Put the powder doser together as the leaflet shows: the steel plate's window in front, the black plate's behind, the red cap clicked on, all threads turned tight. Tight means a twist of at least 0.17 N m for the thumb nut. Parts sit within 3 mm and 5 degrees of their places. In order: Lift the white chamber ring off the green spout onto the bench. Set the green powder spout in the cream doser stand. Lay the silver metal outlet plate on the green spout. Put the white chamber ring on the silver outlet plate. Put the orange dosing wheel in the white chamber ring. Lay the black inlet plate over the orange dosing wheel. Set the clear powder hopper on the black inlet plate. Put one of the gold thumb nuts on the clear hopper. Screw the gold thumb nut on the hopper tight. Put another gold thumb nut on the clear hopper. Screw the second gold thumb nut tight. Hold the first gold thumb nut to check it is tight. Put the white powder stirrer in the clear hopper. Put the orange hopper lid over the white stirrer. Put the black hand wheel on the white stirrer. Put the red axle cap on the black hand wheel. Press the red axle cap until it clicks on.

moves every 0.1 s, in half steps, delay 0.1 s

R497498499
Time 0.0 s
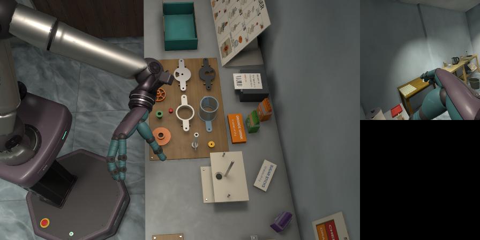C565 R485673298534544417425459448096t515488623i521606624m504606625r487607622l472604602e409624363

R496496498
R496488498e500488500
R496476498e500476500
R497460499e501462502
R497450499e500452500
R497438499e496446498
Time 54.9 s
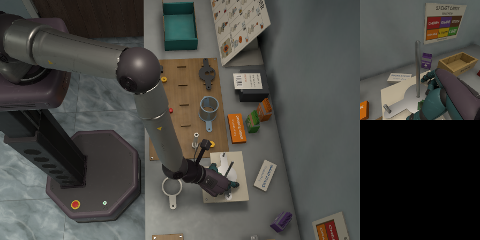C565 R547760318539582542575499434059t515496625i515597626m506543573r490540564l478540558e483640341

Rm500500501r500500502
hold
R494498501
R479492500
R458486499500502500500
R426482497500506500500e497474502
R402486495500508500500i500501500e496474500
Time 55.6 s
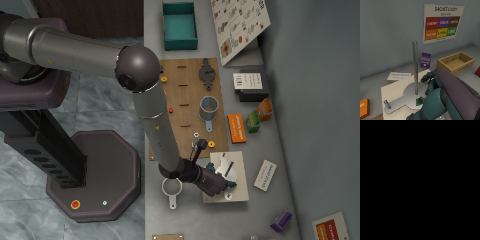C565 R543759318539582542574499433059t515496625i515597626m506543574r490540566l478539559e482638341

R386494490500508500500e494482494
R378502485500508500500e492496482
R377514479500510500500
R379526475500512500500
R386542471502512499500
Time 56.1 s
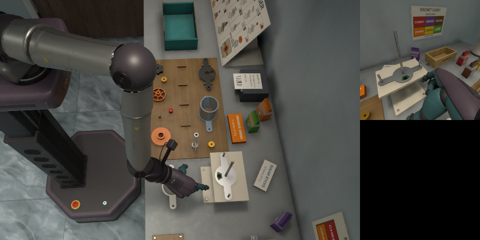C565 R519759315542582539569499428060t515496625i515598626m506543574r490540566l478539559e481635339

R393554467502512499500
R403564468500512500500e486578455
R415568473500510500500e488580463
R433558484
R450542490500504500500
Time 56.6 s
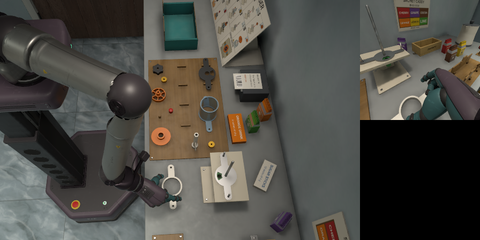C565 R499770309545582536563499423060t515496625i515598626m506543574r490540566l478539559e478648330

R468526498
hold
hold
hold
R510510513
R522522522
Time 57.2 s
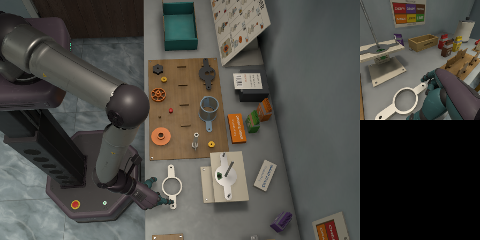C565 R493776307546582535562499422060t515496625i515598626m506543574r490540566l478539559e476654327

R531538530
R531546530
R526546524
R518542519
R510526510
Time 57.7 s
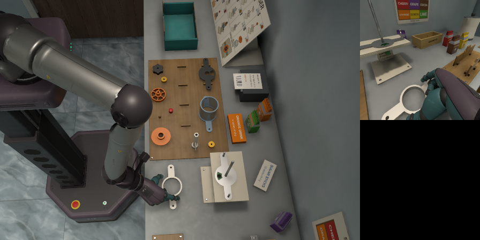C565 R499783313545582535562499422060t515496625i515598626m506543574r490540566l478539559e478660330

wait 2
R498500501t500504500i500496500
hold
Rt500504500i500496500
Rt500504500i500496500
Rt500504500i500496500
Rt500504500
Rt500499500i500500499
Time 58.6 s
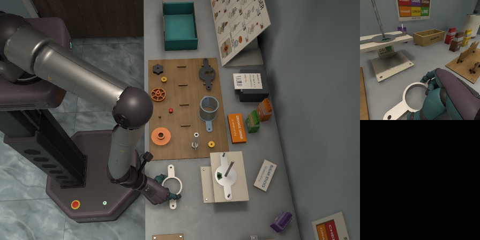C565 R500787314545582535562499422050t515503625i515591626m506543574r490540566l478539559e478663331

Rt500505500i500495500r500500499
Rt501512501i501488501m500500497r500500497l501500498
Rt501519500i501483501
R498496501m500500497r500500497l501501497
R498484501t500518499i501482500m500500497r500500497
R498470501m500500497l501500498
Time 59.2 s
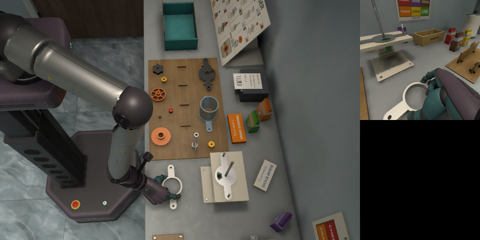C565 R500787314545582535562499422047t515505625i515590626m506543571r490540563l479540557e478663331

R497460499m500500497r500500497l500500498
R499458498t501517499m500500497l500500498
R498470501
Rm500500497r500501497l500501498
R498494501
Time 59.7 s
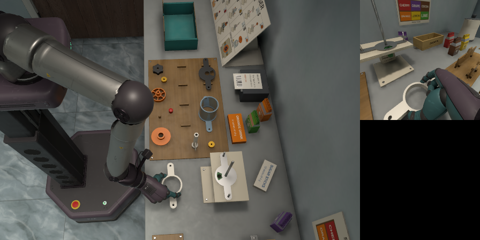C565 R500780314545582535562499422047t515505625i515590626m506544567r490540560l479540554e479657331

hold
Rt502517500m500501498r500501498l500501498
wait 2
R506478503m500501499r500502499
R516454504
R531422505e511420523
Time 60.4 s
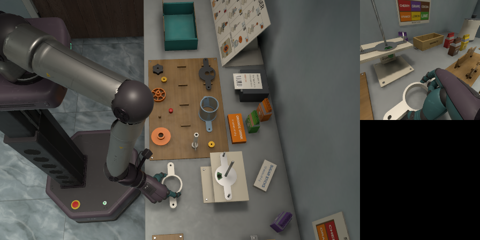C565 R500779314545582535562499422048t515505625i515590626m506545563r490542556l478542551e479656331

R539400507e509400532
R544384509e504382539
R548376511
R552376509
R554376510
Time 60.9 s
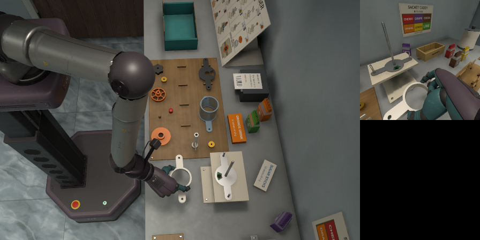C565 R508761315546582535562499422048t516505625i515590626m506545563r490543555l478542551e480634337

R558378508
R562380510500502500500
R567384507e462400543
R574386508e461410541
R582394506
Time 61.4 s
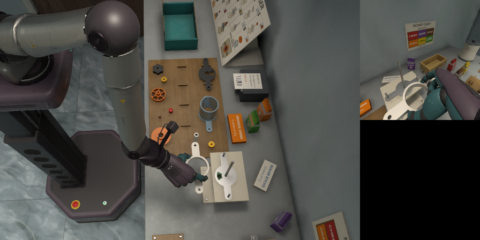C565 R522733317546582534561499421048t516505625i515590626m506545563r490543555l478542551e473609345

R589404506500502500500
R590432503
R586460501
R564502500
R543538498499502498500
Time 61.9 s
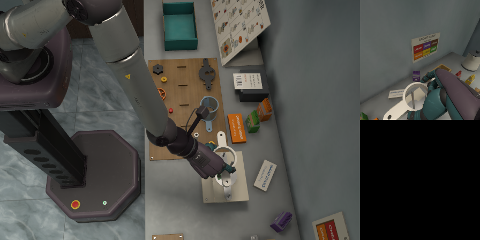C565 R541715318546582534561499420048t516505625i515590626m506545563r490543555l478542551e467598350

R519576501
R507602500e557590506
R500616500e557602502
R497618499e549602501
R496598500e538588501
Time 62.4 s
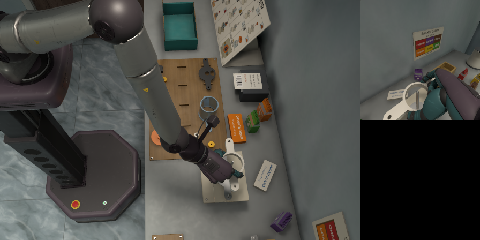C565 R547731318546582534560499420048t516505625i515590626m506545563r490543555l478542551e477612350

R496574500e526570501
R496540500e514540501
Re507520500
hold
R498500501
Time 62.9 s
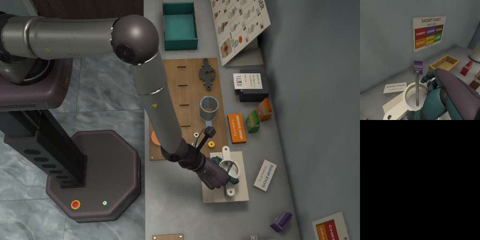C565 R547746318547582534560499420048t516505625i515590626m506545563r490543555l478542551e482625350

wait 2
R500504500500498500500
R500510500t500517499
R499516498
R499518498
R497518499
